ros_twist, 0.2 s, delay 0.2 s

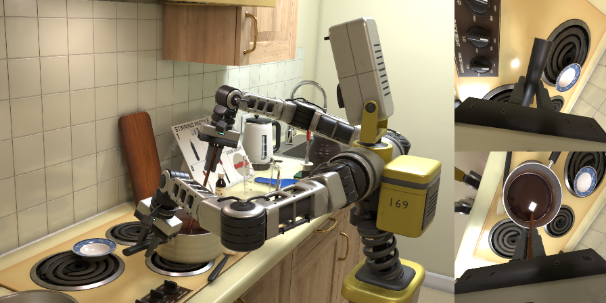R 469 116 242, 14 18 -97, 69 68 23, 9. L 465 402 93, 42 4 -91, 91 2 42, 23. Base. Camera -375 1341 673, 52 -81 -25, -83 -55 4

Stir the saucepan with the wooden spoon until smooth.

right_twist: {linear: {x: -0.071, y: 0.063, z: 0.002}, angular: {x: 0.04, y: 0.08, z: 0.02}}
right_gripper: {position: 0.000}
left_twist: {linear: {x: 0.000, y: 0.000, z: 0.000}, angular: {x: 0.00, y: 0.00, z: 0.00}}
left_gripper: {position: 0.017}
cmd_vel: {linear: {x: 0.000, y: 0.000}, angular: {z: 0.00}}
